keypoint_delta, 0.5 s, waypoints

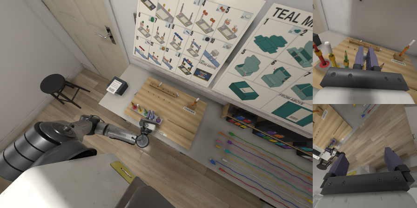R 348 218 -143, 0 100 0, 50 0 -87, 94. L -32 634 185, 25 1 97, 97 -1 -25, 12. Base. Head 37 69. Camera 813, 0 93 36, 100 0 0

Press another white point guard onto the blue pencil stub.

R500500500 L500511499488503504510503498 B500500500
